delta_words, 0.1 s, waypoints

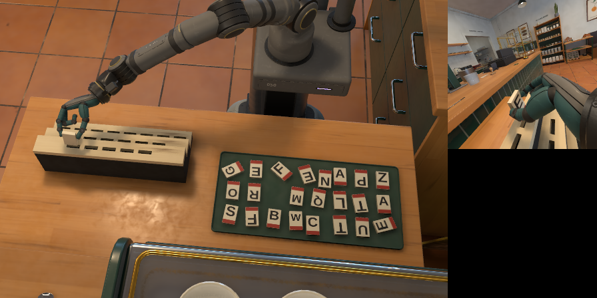R -402 1169 738, -14 42 -90, -99 -12 10, 18, tips 12 18 104, 13 60 105, 5 38 53. Base. Camera 1334, -1 86 51, 100 1 0

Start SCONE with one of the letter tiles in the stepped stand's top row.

R right 1 down 7 away 2 close 16t501510498i501490498m500499501 B501500500
